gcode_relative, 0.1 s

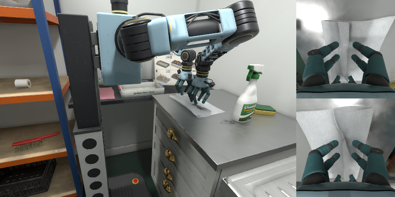R 454 -33 951, 0 0 -100, -100 -4 0, 31, tips 19 -24 131, 19 23 131, -19 24 131, -19 -23 131. L 452 108 952, 0 0 -100, 100 5 0, 31, tips 18 24 131, 19 -23 131, -19 -24 131, -19 23 131. Base. Camera -34 -646 1254, 29 88 -38, 95 -30 3

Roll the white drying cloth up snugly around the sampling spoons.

T1 G91 G1 X17.5 Y1.2 Z2.4 A0.0 B0.0 C0.0 S33.6
T2 G91 G1 X18.1 Y1.3 Z2.4 A0.0 B0.0 C0.0 S33.4
